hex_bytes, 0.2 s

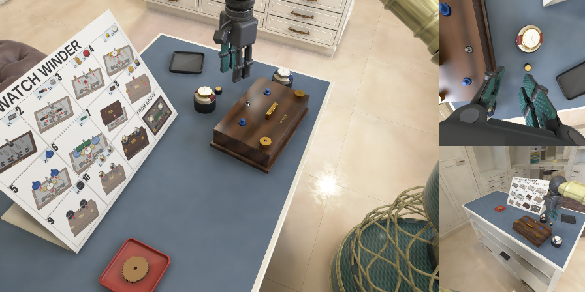R 55 557 745, 0 100 -1, -59 1 81, 39. Base. Camera 653, 2 76 65, 100 -3 0

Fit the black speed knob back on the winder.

8788E28B47FF80347BA67800800800
